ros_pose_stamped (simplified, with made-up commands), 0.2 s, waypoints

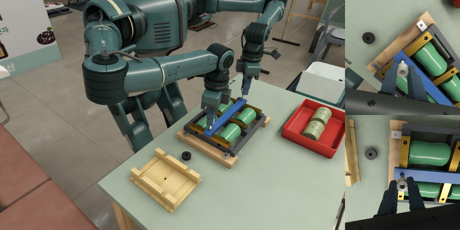R 385 -121 124, 0 0 -100, -32 95 0, 18. L 383 103 125, 0 0 -100, 58 -82 0, 19. Base. Camera 672 -632 600, -52 59 -62, 75 66 -1
right_pose: {position: {x: 0.3850, y: -0.1211, z: 0.1240}, orientation: {x: -0.161, y: 0.987, z: -0.001, w: 0.000}}
right_gripper: {position: 0.0178}
left_pose: {position: {x: 0.3831, y: 0.1031, z: 0.1250}, orientation: {x: 0.953, y: 0.303, z: 0.002, w: 0.000}}
left_gripper: {position: 0.0186}
base: {forward: 0.0000, left: 0.0000, turn_left: 0.000}

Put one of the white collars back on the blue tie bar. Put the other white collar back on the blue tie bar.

right_pose: {position: {x: 0.3848, y: -0.1214, z: 0.1240}, orientation: {x: -0.161, y: 0.987, z: 0.000, w: 0.001}}
right_gripper: {position: 0.0155}
left_pose: {position: {x: 0.3831, y: 0.1032, z: 0.1240}, orientation: {x: 0.953, y: 0.303, z: 0.002, w: 0.000}}
left_gripper: {position: 0.0146}
base: {forward: -0.0001, left: 0.0000, turn_left: 0.000}
